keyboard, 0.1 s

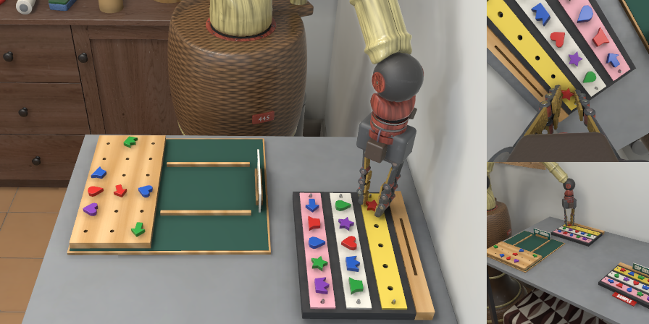R 261 822 880, 0 100 0, -80 0 59, 28. Base. Camera 871, 0 64 77, 100 -1 0

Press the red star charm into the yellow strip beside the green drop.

> r3 x9
